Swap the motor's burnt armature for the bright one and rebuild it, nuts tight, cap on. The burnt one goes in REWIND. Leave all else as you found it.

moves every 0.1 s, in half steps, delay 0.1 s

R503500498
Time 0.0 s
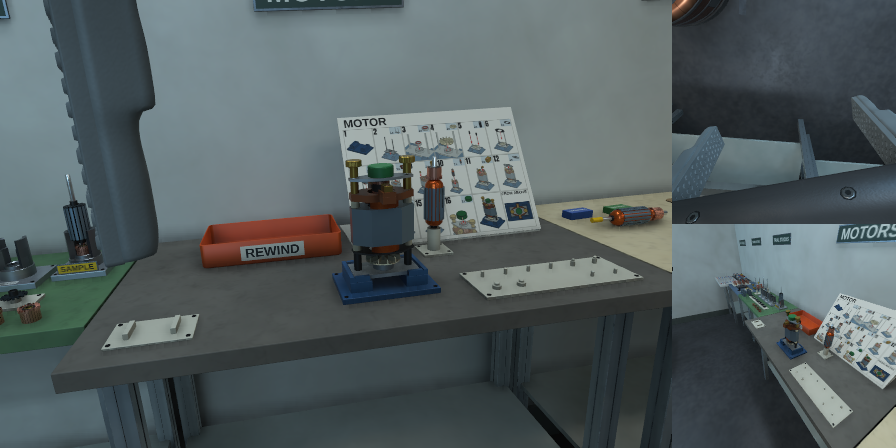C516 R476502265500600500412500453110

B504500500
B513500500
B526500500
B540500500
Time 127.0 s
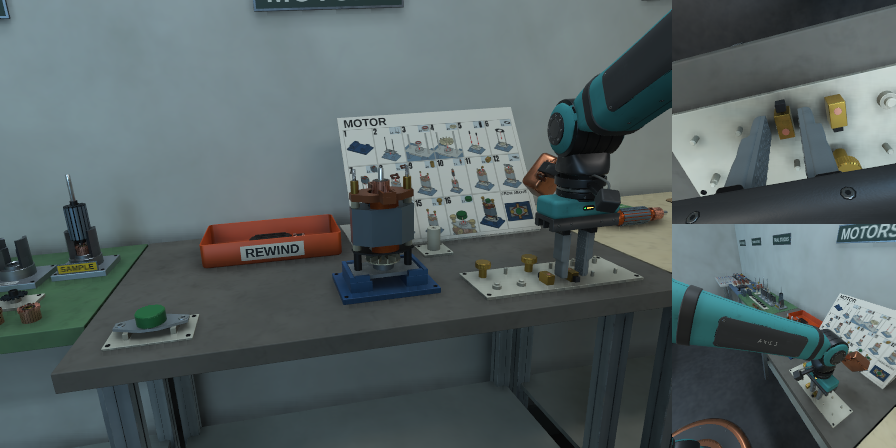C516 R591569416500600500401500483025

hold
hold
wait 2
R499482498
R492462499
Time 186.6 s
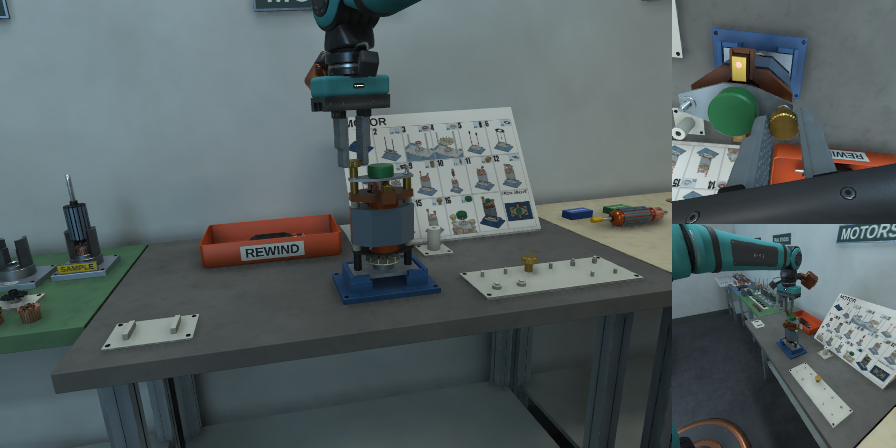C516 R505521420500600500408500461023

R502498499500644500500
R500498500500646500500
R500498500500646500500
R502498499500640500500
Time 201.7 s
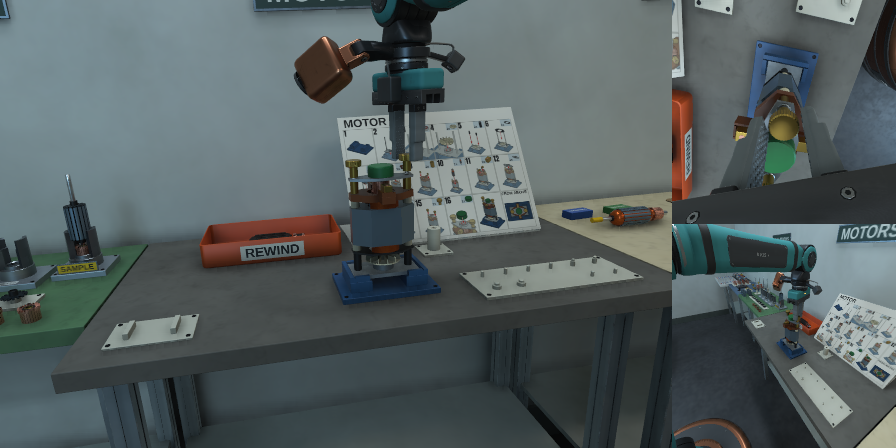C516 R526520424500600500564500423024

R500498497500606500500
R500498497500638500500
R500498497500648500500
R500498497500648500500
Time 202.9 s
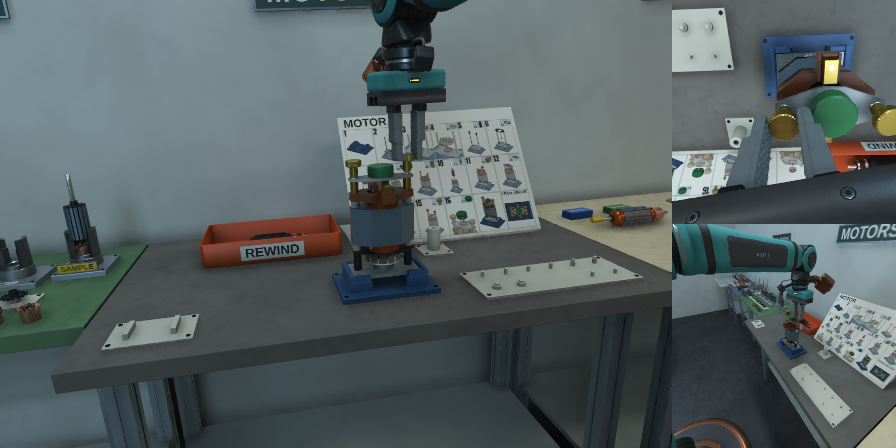C516 R526520424500600500403500474024

R502498499500650500500
R502498499500650500500
R502498499500650500500
R502498499500648500500
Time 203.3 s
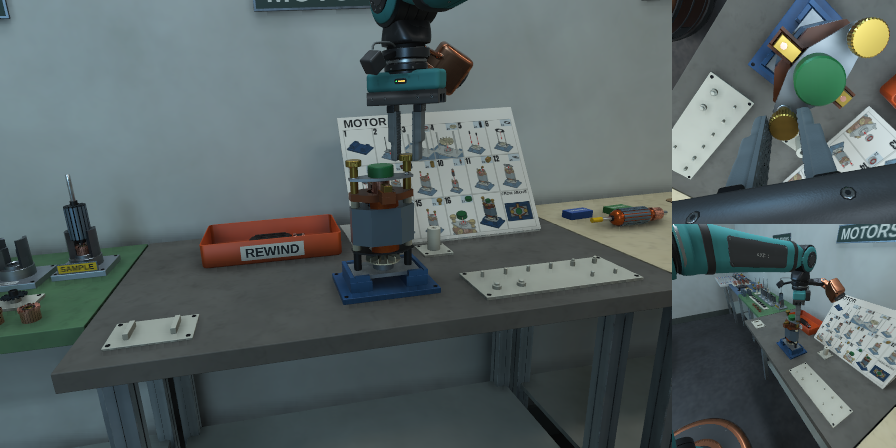C516 R526520424500600500416500554024

R502498499500648500500
R502498499500648500500
R502498499500650500500
R502498499500650500500
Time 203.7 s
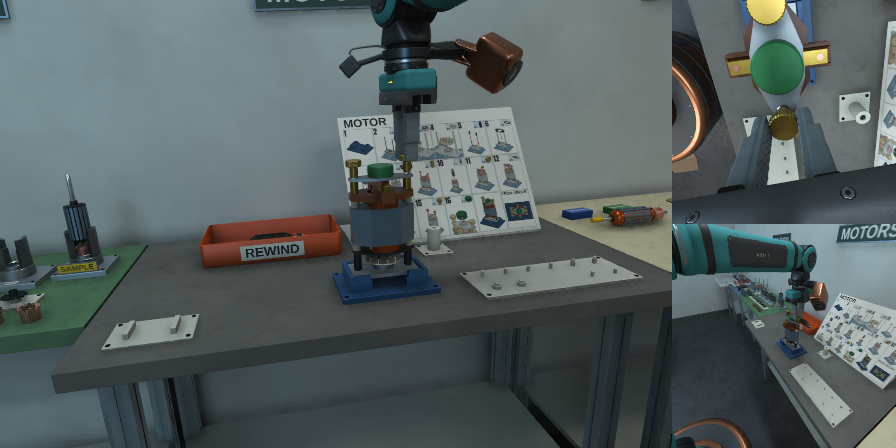C516 R526520424500600500484500599024

R502498499500650500500
R502498499500642500500
R502498499500602500500
R502498499500558500500
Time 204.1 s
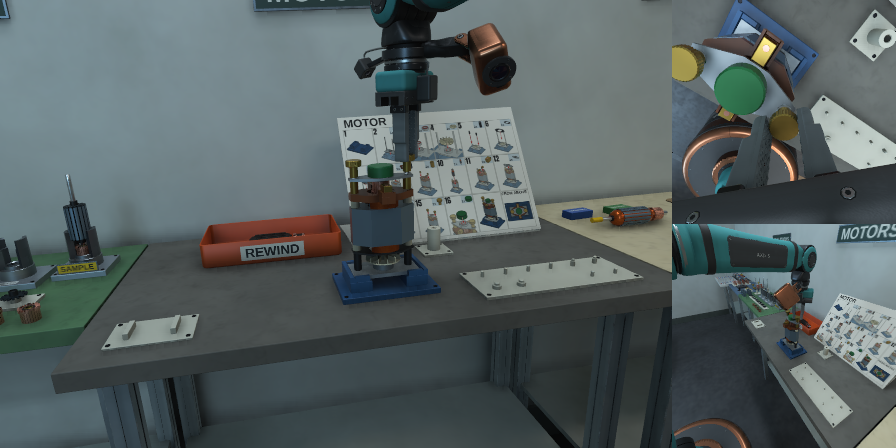C516 R526520424500600500562500578024

hold
hold
hold
hold
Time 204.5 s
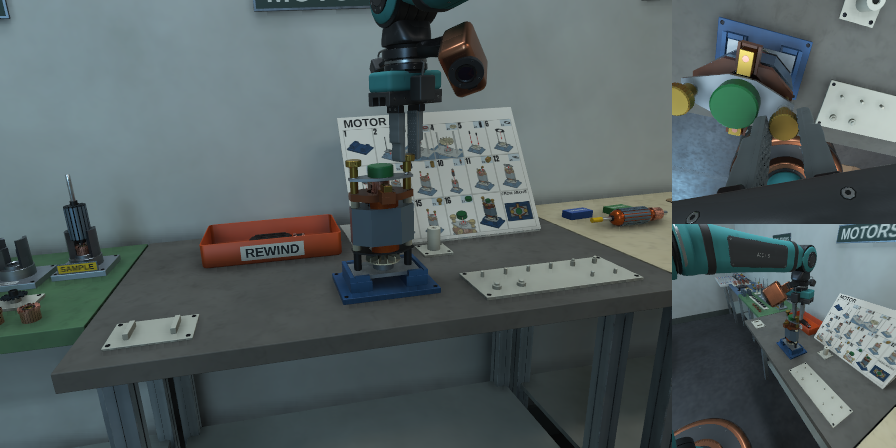C516 R526520424500600500580500560024

R500498497500452500510
R500498497500406500500
R500496497500368500500
R502496499500356500500
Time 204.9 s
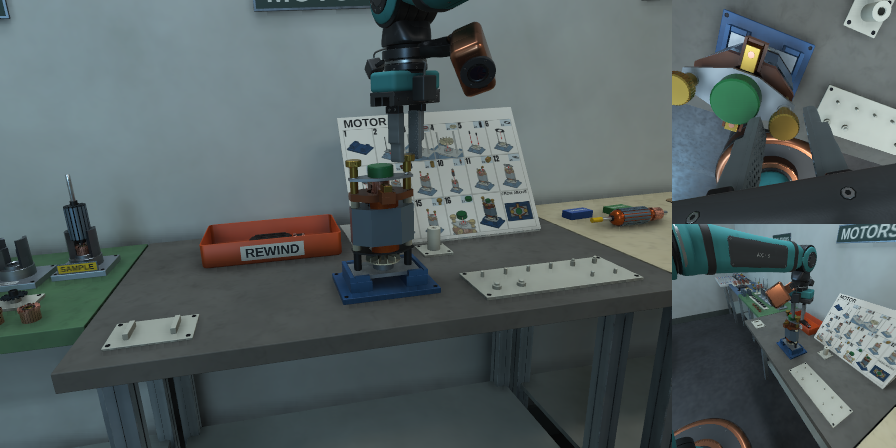C516 R526520424500600500567500575034

R502496499502352499500
R502498499502350499500
R500498497503350500500
R500498497500350500500
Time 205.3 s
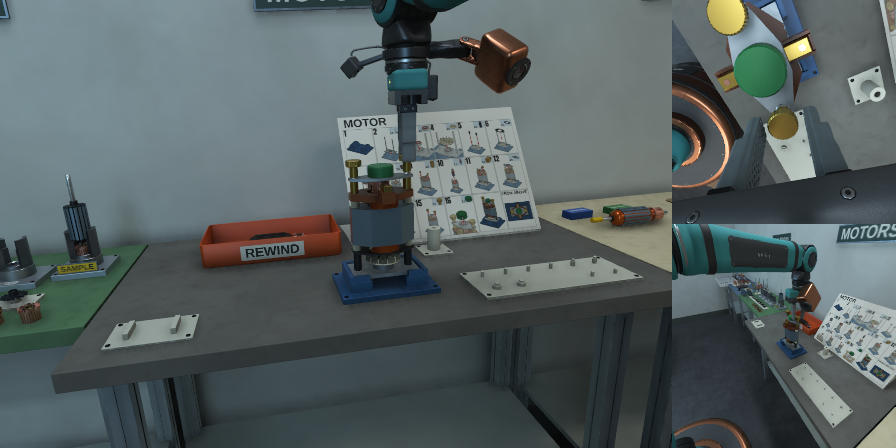C516 R526520424500600500491500600034

R500498497500352500500
R500498497500352500500
R500498497501352502500
R500498497501352502500
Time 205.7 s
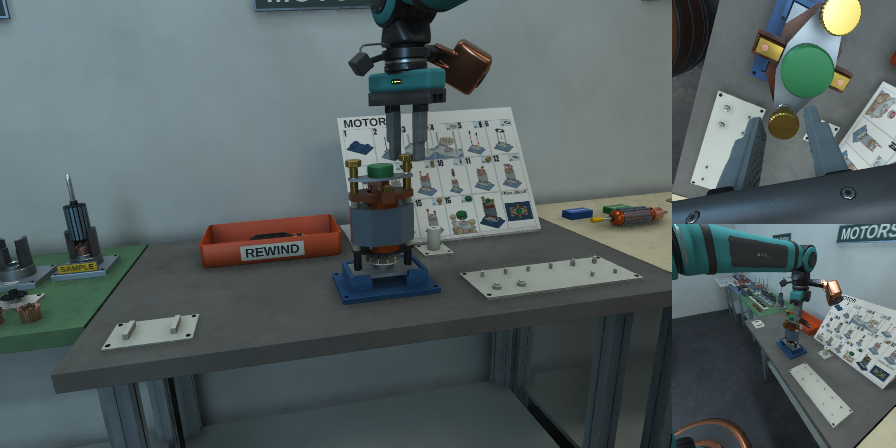C516 R526520424500600499420501560034

R502498499501352502500
R502498499501350502500
R502496499501350502500
R500496497501350502500
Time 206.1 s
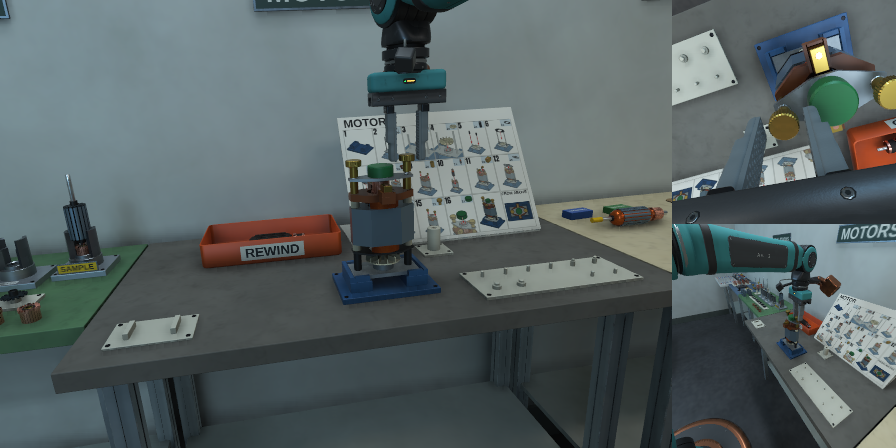C516 R526520424500600499400500492034

R500496497501352502500
R500498497500352500500
R502498499500352500500
R502498499500352500500
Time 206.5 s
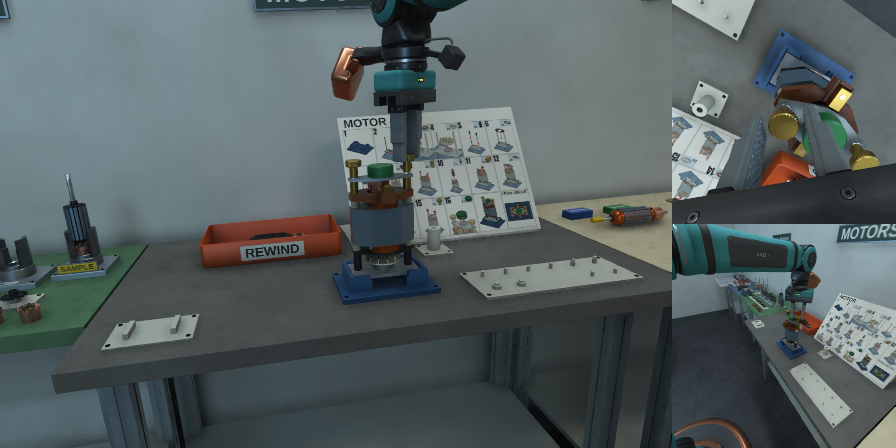C516 R526520424500600500439500420034

R502498499500352500500
R500498497500350500500
R500498497500350500500
R499498498498366501479
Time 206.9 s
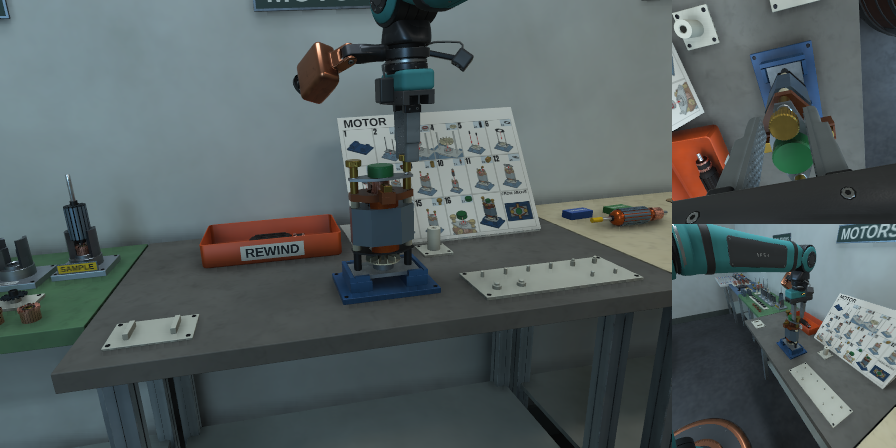C516 R526520424500600501528501404034

R502498499498444501500
R502498499498534501500
R502498499500606500500
R502498499500638500500
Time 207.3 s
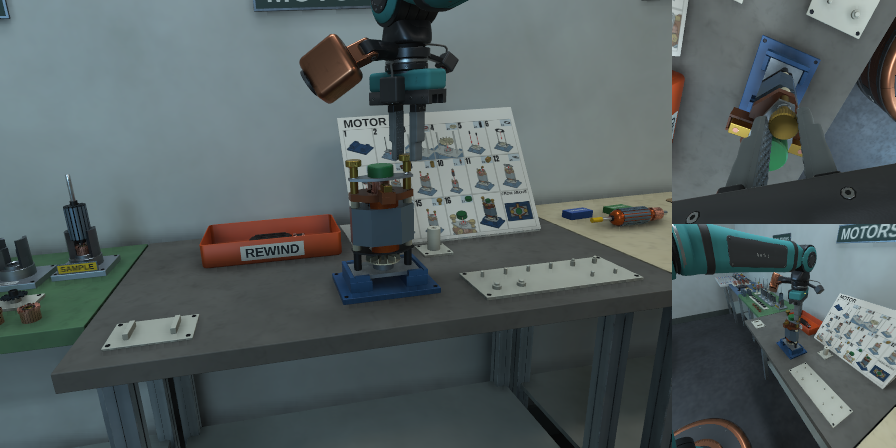C516 R526520424500600500567501426024

R502498499500648500500
R502498499500650500500
R502498499500650500500
R500498497500650500500
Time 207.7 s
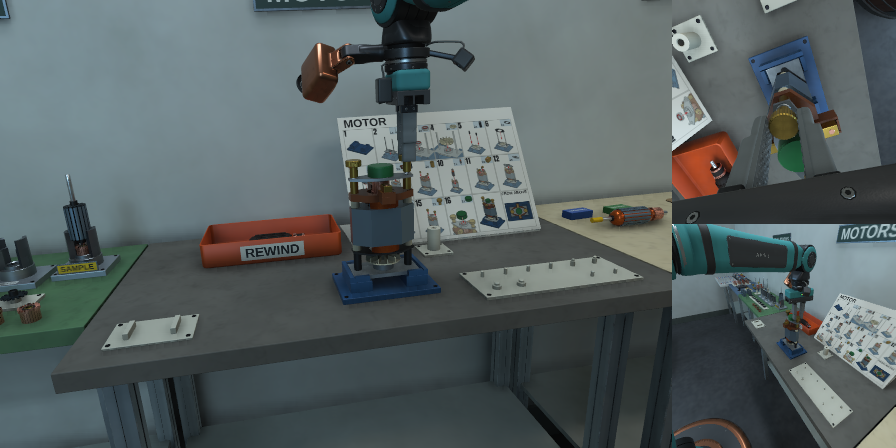C516 R526520424500600500505500400024

R500498497500648500500
R500498497500648500500
R502498499500648500500
R502498499500650500500
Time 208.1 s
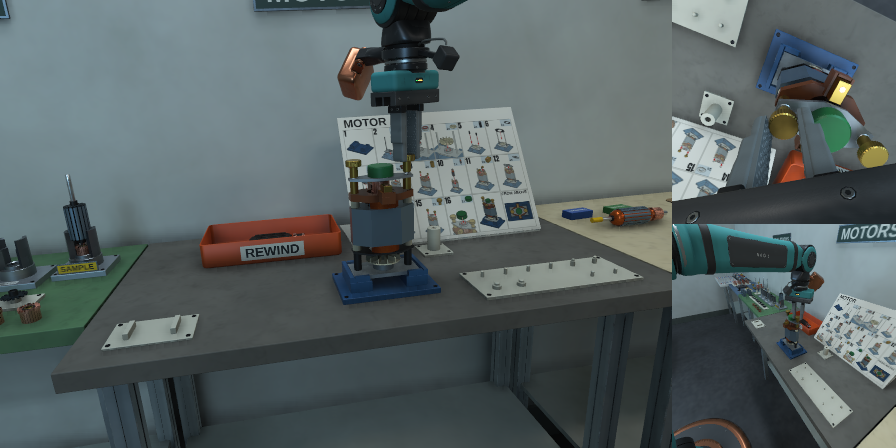C516 R526520424500600500422500437024

R502498499500650500500
R502498499501650502500
R500498497501648502500
R500498497501648502500
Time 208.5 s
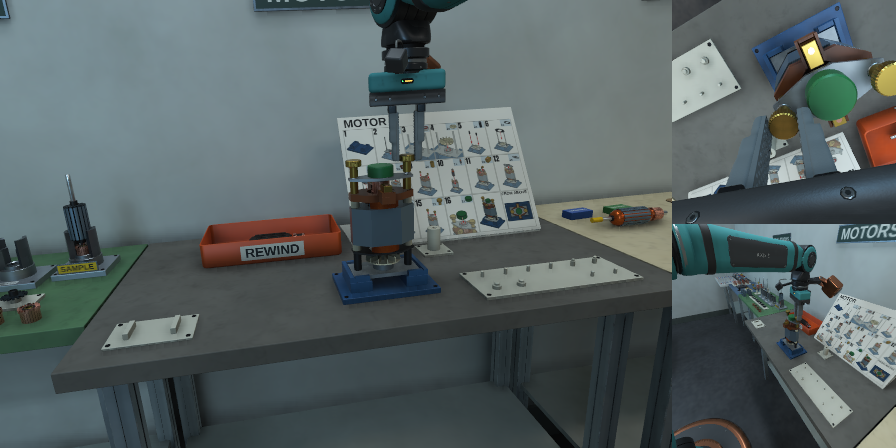C516 R526520424500600500401500516024

R500498497500648500500
R500498497500650500500
R502498499500650500500
R502498499500650500500
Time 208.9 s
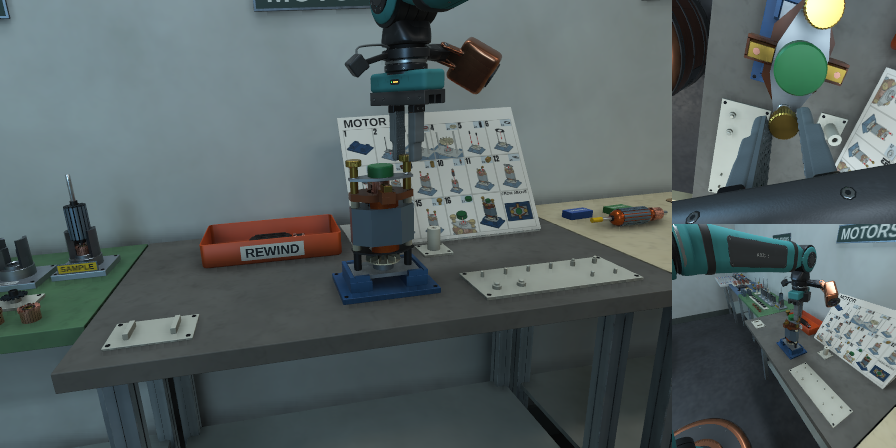C516 R526520424500600500437500577024

R502498499500648500500
R502498499500648500500
R502498499501648502500
R502498499501642502500
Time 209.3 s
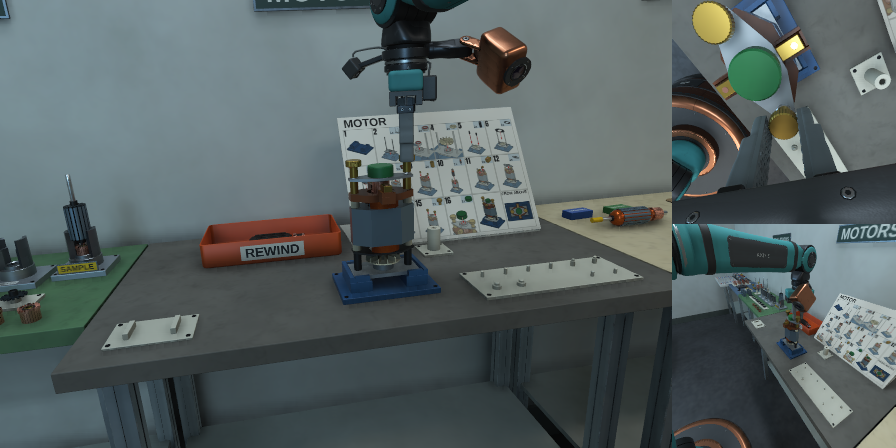C516 R526520424500600500525500597024

R502498499501602502500
R502498499500558500500
hold
hold
